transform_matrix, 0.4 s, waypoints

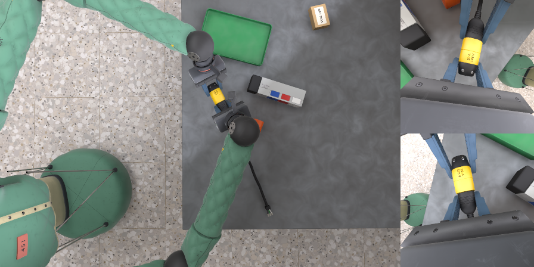R 838 273 941, -15 48 -87, 96 29 0, 34. L 819 338 938, 15 -49 -86, -96 -30 0, 39. Camera 736 161 2030, 1 3 -100, 98 -19 0
right matrix: -0.252 0.957 -0.147 0.838 0.828 0.292 0.479 0.273 0.501 -0.001 -0.866 0.941; gripper: 0.034
left matrix: 0.255 -0.955 0.150 0.819 -0.818 -0.295 -0.494 0.338 0.516 0.004 -0.857 0.938; gripper: 0.039

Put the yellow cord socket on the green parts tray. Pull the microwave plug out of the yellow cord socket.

right matrix: -0.251 0.957 -0.148 0.838 0.828 0.291 0.480 0.274 0.502 -0.002 -0.865 0.951; gripper: 0.000
left matrix: 0.254 -0.956 0.147 0.818 -0.817 -0.294 -0.496 0.340 0.517 0.005 -0.856 0.948; gripper: 0.029
